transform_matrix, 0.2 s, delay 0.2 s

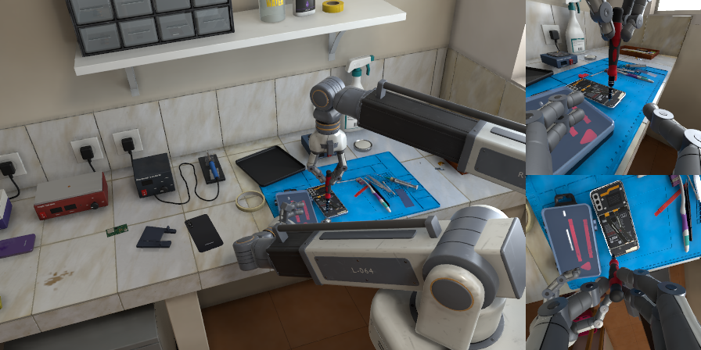R 570 185 149, 0 -1 -100, -22 -97 1, 6, tips 0 -13 145, 12 12 146, -12 10 147. L 531 244 66, 52 -83 -22, -85 -53 0, 69, tips 0 44 145, 12 -42 147, -12 -43 147. Camera -360 583 896, 79 -19 -59, -28 -96 -7
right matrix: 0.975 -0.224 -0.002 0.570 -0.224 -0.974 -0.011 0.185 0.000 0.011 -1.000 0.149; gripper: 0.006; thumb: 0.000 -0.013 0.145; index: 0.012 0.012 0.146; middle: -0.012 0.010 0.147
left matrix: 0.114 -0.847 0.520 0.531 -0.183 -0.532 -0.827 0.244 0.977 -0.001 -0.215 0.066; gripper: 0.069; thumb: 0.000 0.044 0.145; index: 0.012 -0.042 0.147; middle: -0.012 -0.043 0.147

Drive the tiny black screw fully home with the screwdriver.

right matrix: 0.741 0.671 -0.005 0.569 0.671 -0.741 -0.010 0.182 -0.011 0.004 -1.000 0.148; gripper: 0.000; thumb: 0.000 -0.005 0.142; index: 0.012 0.004 0.143; middle: -0.012 0.006 0.146
left matrix: 0.114 -0.847 0.520 0.531 -0.183 -0.532 -0.827 0.244 0.977 -0.001 -0.215 0.065; gripper: 0.070; index: 0.012 -0.043 0.147
